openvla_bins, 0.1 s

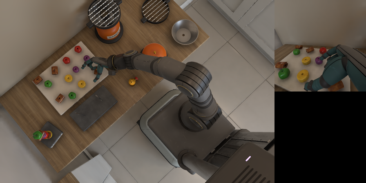R -209 -79 1046, -59 64 49, -68 -72 11, 45, tips 13 0 105, 13 79 106, 5 37 62. Base. Camera 1084, 0 -16 -99

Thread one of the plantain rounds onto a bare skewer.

128 128 128 128 128 128 145 128 128 128 128 128 128 128 128 128 128 128 128
